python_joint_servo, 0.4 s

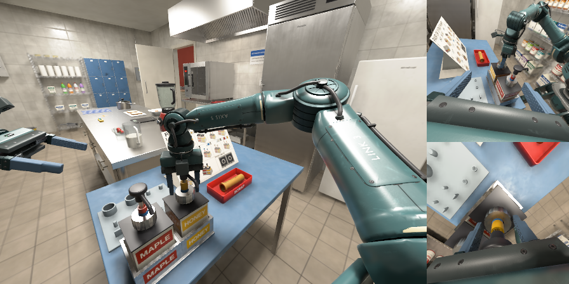R joints 122 28 -120 90 -61 78 67, 492 -136 188, 0 0 -100, -28 -96 0, 64. L joints 89 31 -65 50 140 -91 -70, 573 118 323, -16 -91 -37, -99 17 0, 110. Torso joints 330. Base. Camera 112 -42 496, 83 -42 -38, -45 -89 0
right.servo_j([2.133, 0.482, -2.091, 1.564, -1.062, 1.364, 1.177])
right.gripper.move(0.064)
left.servo_j([1.560, 0.536, -1.132, 0.876, 2.448, -1.585, -1.224])
left.gripper.move(0.110)
torso.move(0.330)
base.move(0.000, 0.000, 0.000)

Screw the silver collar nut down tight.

right.servo_j([2.052, 0.517, -1.970, 1.566, -1.151, 1.435, 0.276])
left.servo_j([1.559, 0.536, -1.132, 0.877, 2.447, -1.585, -1.225])
torso.move(0.331)
